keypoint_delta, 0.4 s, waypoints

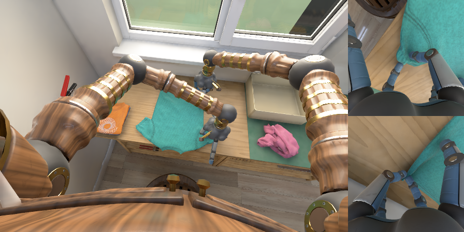R 186 839 625, 0 100 0, -99 0 16, 0, tips 0 -11 179, 116 0 177, 1 8 178, -116 0 177. L 217 851 314, -1 100 1, -99 -1 16, 29, tips 0 24 178, 146 0 157, 0 -25 179, -146 0 157. Base. Camera 1709, 0 88 47, 100 0 0

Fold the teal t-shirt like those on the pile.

R500500500t500527481i501500500m499464472r500500500 L495503501516501496486500501t500493501i499500500m500509500r500500500 B500500500
